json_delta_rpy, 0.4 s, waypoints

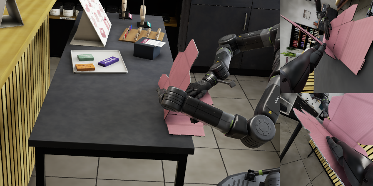R 414 152 745, 23 37 -90, 45 78 44, 30, tips 55 104 74, 27 144 96, 4 154 101, -18 145 97, -40 124 84. L 484 446 842, 54 -21 -82, 5 98 -21, 29, tips 55 -104 74, 26 -142 98, 5 -154 102, -18 -145 97, -40 -121 88. Base. Camera 121 1846 1614, 27 -86 -43, -94 -33 7

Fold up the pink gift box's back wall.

{"right": {"position": {"x": -1.2, "y": -3.2, "z": -14.2}, "rotation": {"roll": -2.9, "pitch": 1.8, "yaw": -0.5}, "grip": 0.16, "thumb": {"thumb_x": 2.1, "thumb_y": -1.6, "thumb_z": 1.5}, "index": {"index_x": 0.0, "index_y": -7.2, "index_z": 7.4}, "middle": {"middle_x": -0.5, "middle_y": -10.1, "middle_z": 10.0}, "ring": {"ring_x": 0.0, "ring_y": -3.8, "ring_z": 2.9}, "little": {"little_x": -0.3, "little_y": 0.4, "little_z": 0.1}}, "left": {"position": {"x": -5.9, "y": -12.8, "z": 3.4}, "rotation": {"roll": 16.0, "pitch": -3.2, "yaw": -3.7}, "grip": 0.31, "thumb": {"thumb_x": 0.1, "thumb_y": 0.1, "thumb_z": 0.0}, "index": {"index_x": 2.0, "index_y": -1.3, "index_z": -1.0}, "middle": {"middle_x": 0.3, "middle_y": 0.3, "middle_z": 0.2}, "ring": {"ring_x": -0.2, "ring_y": 0.2, "ring_z": -0.1}, "little": {"little_x": 0.1, "little_y": -1.9, "little_z": -2.9}}, "base": {"forward": -0.1, "left": -0.1, "turn_left": 0.0}}
